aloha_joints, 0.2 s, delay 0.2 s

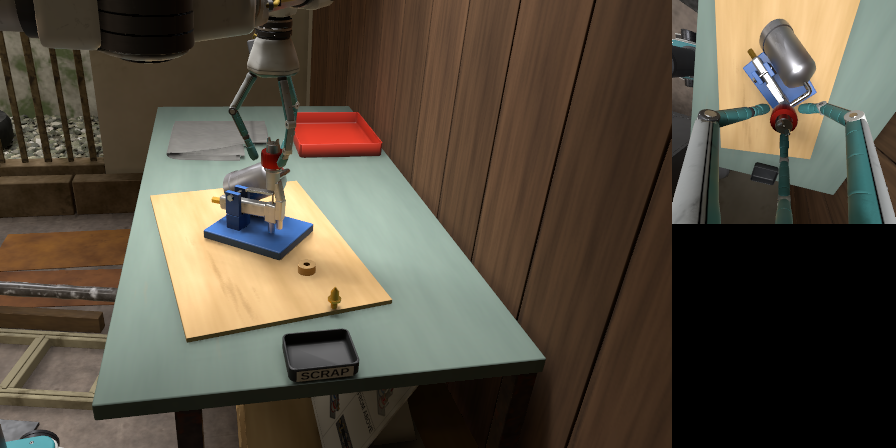R joints 88 14 -87 65 -93 91 -113, 606 29 193, 0 0 -100, 96 -29 0, 50, tips 0 -32 199, 27 16 199, -27 16 199. Torso joints 452. Camera 403 -923 562, 29 84 -46, 95 -30 5
[1.543, 0.250, -1.526, 1.134, -1.617, 1.588, -1.970, 0.29, 0.000, -0.032, 0.199, 0.027, 0.016, 0.199, -0.027, 0.016, 0.199, 0.452]

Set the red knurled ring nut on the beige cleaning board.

[1.536, 0.249, -1.513, 1.135, -1.629, 1.594, -0.890, 0.29, 0.000, -0.031, 0.199, 0.027, 0.016, 0.199, -0.027, 0.016, 0.199, 0.452]
